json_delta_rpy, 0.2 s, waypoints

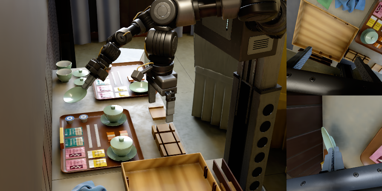R 612 -333 75, 73 24 -64, -61 -20 -77, 3. L 564 387 344, 0 0 -100, 0 -100 0, 110. Base. Camera 1005 1289 949, -34 -80 -49, -92 39 0

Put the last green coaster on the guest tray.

{"right": {"position": {"x": -70.5, "y": -88.1, "z": 14.2}, "rotation": {"roll": 0.3, "pitch": 0.2, "yaw": 0.3}}, "left": {"position": {"x": -0.6, "y": 0.0, "z": 0.5}, "rotation": {"roll": 0.0, "pitch": -0.1, "yaw": 0.0}}}
